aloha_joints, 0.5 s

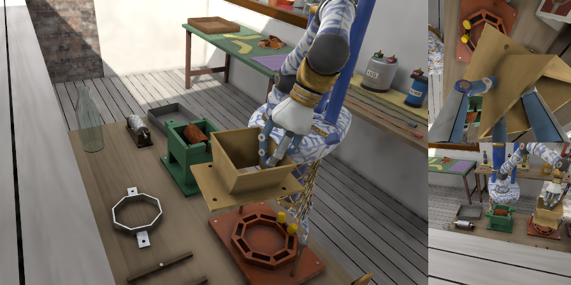R joints -52 32 -34 72 2 69 53, 575 222 256, 27 -17 -95, 82 -47 32, 0, tips 0 -13 145, 5 3 146, -5 3 146. Torso joints 442. Camera 1100 464 663, -66 -51 -55, -64 77 6
[-0.903, 0.559, -0.593, 1.263, 0.036, 1.208, 0.924, 0.00, 0.000, -0.013, 0.145, 0.005, 0.003, 0.146, -0.005, 0.003, 0.146, 0.442]

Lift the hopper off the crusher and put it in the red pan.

[-0.920, 0.651, -0.563, 1.390, 0.089, 0.959, 0.820, 0.23, 0.000, 0.012, 0.130, -0.027, -0.014, 0.116, 0.026, -0.013, 0.117, 0.443]
